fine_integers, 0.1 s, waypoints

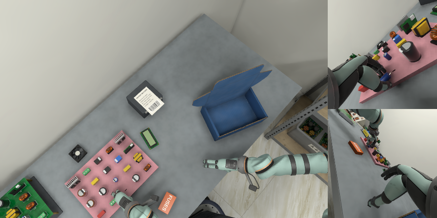R 352 -162 58, 22 26 -94, 60 72 34, 67, tips 12 -1 105, 18 79 105, 4 79 105. L 435 210 31, 13 8 -99, -86 -48 -15, 26, tips 13 -20 104, 18 -59 105, 3 -59 105. Base. Camera 346 69 1096, 29 -16 -94, -50 -86 0
35168,-16217,5792,10195,27965,4873,6706,1250,-79,10472,1808,7872,10485,351,7901,10538,43459,20998,3086,-25894,15272,-1137,2563,1282,-2043,10438,1767,-5881,10527,349,-5850,10544,0,0,0

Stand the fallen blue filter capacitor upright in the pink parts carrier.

35187,-16210,5787,10364,27966,4712,6808,1277,-10,10454,1770,7884,10520,359,7840,10522,43469,20992,3151,-25800,15317,-1170,1539,1282,-2543,10438,1767,-5381,10527,349,-5254,10547,-1,91,2
